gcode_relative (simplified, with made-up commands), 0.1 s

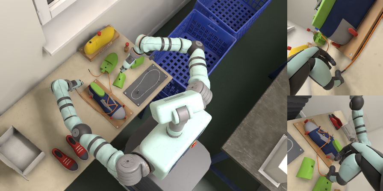R 452 -175 970, 19 0 -98, 0 100 0, 8, tips 14 25 90, 15 54 92, 6 37 62. L 609 54 820, 17 -3 -99, 18 98 0, 7, tips 15 -25 90, 15 -54 92, 6 -36 63. Base. Camera 39 414 2436, 15 -34 -93, -74 -66 12

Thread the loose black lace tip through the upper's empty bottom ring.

T1 G91 G1 X0.0 Y0.0 Z0.0 A0.0 B0.0 C0.0 S7.9
T2 G91 G1 X-2.2 Y1.2 Z-4.4 A-0.2 B-0.3 C-0.3 S7.0
